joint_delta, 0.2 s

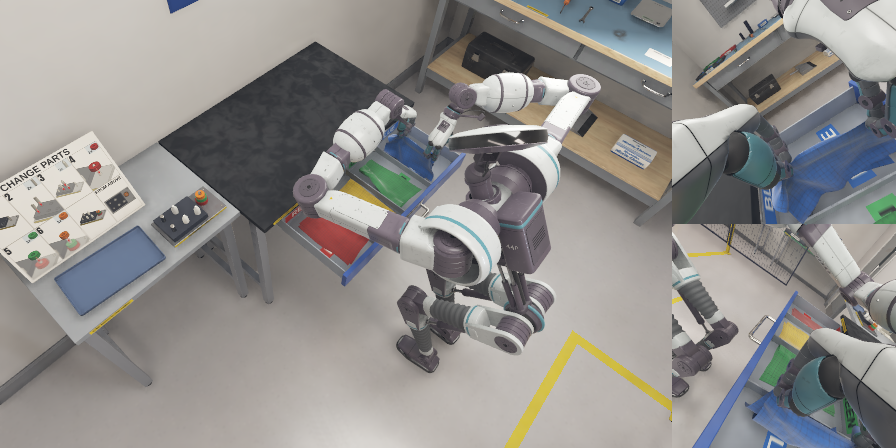R joints 121 92 -87 141 115 -61 -48, 414 -262 853, 1 1 -100, 0 100 1, 0, tips 19 52 153, 30 61 154, 5 61 154. L joints 112 13 -76 105 79 -66 0, 578 -265 853, 0 -1 -100, 0 100 -1, 0, tips 25 -57 152, 30 -75 152, 6 -61 155. Torso joints 279. Base. Camera -5 928 2158, 31 -44 -84, -75 -66 7

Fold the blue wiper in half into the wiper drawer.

R492515497494505497474500t506530487i498480491m501490495 L497486496490491503504500t500474488i499511496m500510495 B500500500
